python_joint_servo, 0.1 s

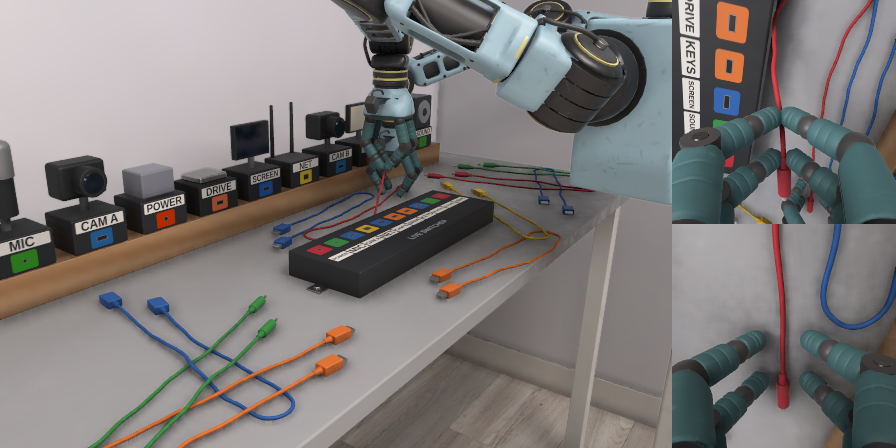R joints 103 -2 -125 58 118 -71 32, 551 -13 16, 3 -7 -100, 94 33 0, 24, tips 19 -20 131, 19 20 131, -19 20 131, -19 -20 131. L joints 125 36 -123 108 114 -73 -101, 444 134 111, 0 0 -100, 94 33 0, 0, tips 19 4 130, 19 -9 129, -19 -9 129, -19 9 129. Torso joints 579. Base. Camera -287 977 369, 68 -66 -32, -70 -72 0
right.servo_j([1.798, -0.035, -2.184, 1.017, 2.055, -1.235, 0.557])
right.gripper.move(0.024)
right.move_thumb(0.019, -0.020, 0.131)
right.move_index(0.019, 0.020, 0.131)
right.move_middle(-0.019, 0.020, 0.131)
right.move_ring(-0.019, -0.020, 0.131)
left.servo_j([2.180, 0.620, -2.140, 1.877, 1.995, -1.270, -1.755])
left.gripper.move(0.000)
left.move_thumb(0.019, 0.004, 0.130)
left.move_index(0.019, -0.009, 0.129)
left.move_middle(-0.019, -0.009, 0.129)
left.move_ring(-0.019, 0.009, 0.129)
torso.move(0.579)
base.move(0.000, 0.000, 0.000)

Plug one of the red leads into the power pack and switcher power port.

right.servo_j([1.797, -0.037, -2.186, 1.018, 2.053, -1.238, 0.558])
right.gripper.move(0.025)
right.move_thumb(0.019, -0.021, 0.131)
left.servo_j([2.180, 0.619, -2.139, 1.874, 1.997, -1.271, -1.757])
left.move_thumb(0.019, 0.001, 0.129)
left.move_index(0.019, -0.004, 0.128)
left.move_middle(-0.019, 0.008, 0.120)
left.move_ring(-0.019, -0.008, 0.120)
